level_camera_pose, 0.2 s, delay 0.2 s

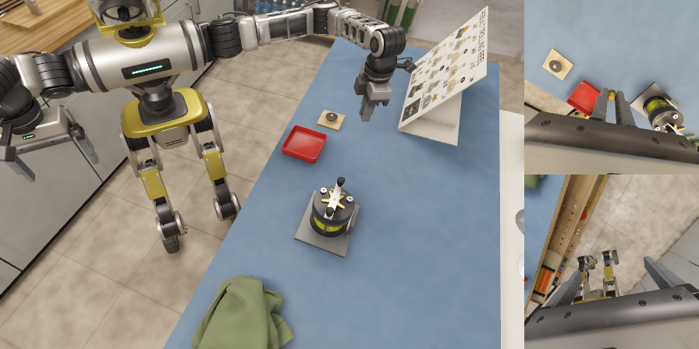R -408 484 397, 0 100 0, -93 0 -36, 110. L 267 593 655, 0 100 0, 5 0 -100, 15. Base. Camera 793, -2 79 61, 100 2 0
R398621349500600500407500464110 L567648414500600500505500400015 B500500500

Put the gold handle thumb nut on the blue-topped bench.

L572663426500600500475500403010
